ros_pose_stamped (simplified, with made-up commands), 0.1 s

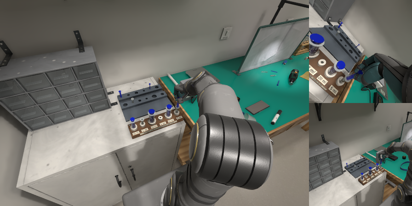R 410 -177 123, 6 -5 -100, 100 -1 6, 3, tips 13 31 104, 20 45 105, 5 48 105. Base. Head -24 46. Camera 12 126 603, 63 -28 -72, -41 -91 0
pose: {position: {x: 0.4097, y: -0.1773, z: 0.1231}, orientation: {x: 0.711, y: 0.702, z: 0.003, w: 0.040}}
gripper: {position: 0.0030}
thumb: {thumb_x: 0.0126, thumb_y: 0.0309, thumb_z: 0.1041}
index: {index_x: 0.0195, index_y: 0.0447, index_z: 0.1051}
middle: {middle_x: 0.0046, middle_y: 0.0482, middle_z: 0.1048}
base: {forward: 0.0000, left: 0.0000, turn_left: 0.000}
head: {pan: -0.420, tilt: 0.803}

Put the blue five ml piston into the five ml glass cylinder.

pose: {position: {x: 0.4098, y: -0.1771, z: 0.1008}, orientation: {x: 0.711, y: 0.702, z: 0.005, w: 0.034}}
gripper: {position: 0.0000}
thumb: {thumb_x: 0.0146, thumb_y: 0.0431, thumb_z: 0.1002}
index: {index_x: 0.0180, index_y: 0.0387, index_z: 0.1026}
middle: {middle_x: 0.0046, middle_y: 0.0421, middle_z: 0.1022}
